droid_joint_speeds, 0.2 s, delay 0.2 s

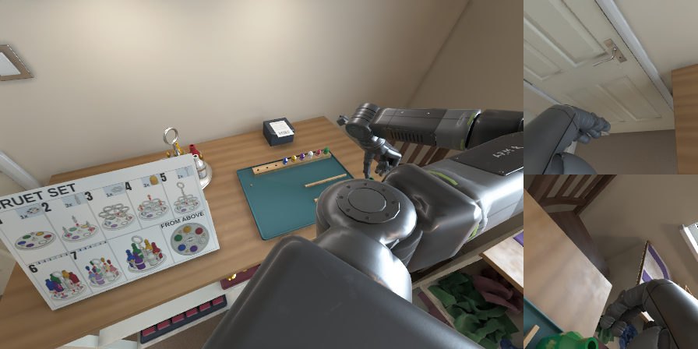R joints 76 129 -98 114 60 -94 107, 7 -655 133, -22 15 -96, -55 -83 0, 33, tips 14 23 125, 24 71 125, 6 71 126, -10 40 66, -22 39 60. L joints 97 29 -46 78 56 -108 33, 565 210 459, 0 0 -100, -100 0 0, 96, tips 15 12 123, 21 -106 124, 4 -106 125, -13 -107 122, -28 -104 102. Torso joints 313. Base. Head -54 46. Camera 50 -67 604, 39 -56 -73, -81 -59 2

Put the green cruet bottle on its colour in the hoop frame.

[0.02, -0.12, -0.25, -0.08, -0.08, 0.18, 0.15, 0.66, 0.000, 0.000, 0.000, 0.000, 0.000, 0.000, 0.000, 0.000, 0.000, 0.000, 0.000, 0.000, 0.000, 0.000, 0.000, 0.00, 0.00, 0.00, 0.00, 0.00, 0.00, 0.00, 0.00, 0.000, 0.000, 0.000, 0.000, 0.000, 0.000, 0.000, 0.000, 0.000, 0.000, 0.000, 0.000, 0.000, 0.000, 0.000, 0.000, 0.000, 0.000, 0.00, 0.00, 0.00]
